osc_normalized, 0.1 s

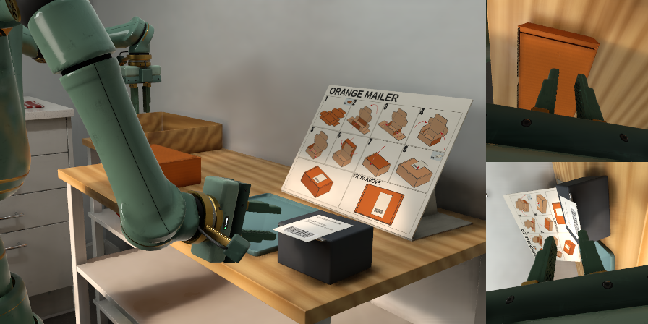R 330 -630 110, 96 8 -26, -26 -2 -96, 29. L 521 181 186, 0 -1 -100, 100 3 0, 22. Base. Camera -161 -1230 375, 58 79 -22, 80 -59 0

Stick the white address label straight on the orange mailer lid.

[0.000, 0.000, 0.000, 0.000, 0.000, 0.000, 0.47, 0.000, 0.000, 0.000, 0.000, 0.000, 0.000, 0.59, 0.000, 0.000, 0.000]
